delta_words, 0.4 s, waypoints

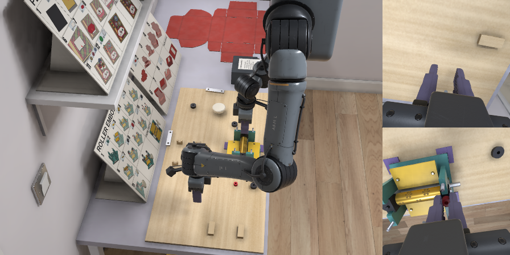R 157 1375 1362, 0 100 0, 13 0 99, 13. L -23 1410 1082, 0 100 0, -14 0 -99, 30. Base. Camera 1498, -2 71 71, 100 3 0

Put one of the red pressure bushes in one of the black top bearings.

R right 1 down 9 near 1 tipaway 0 close 13 L right 0 B500500500
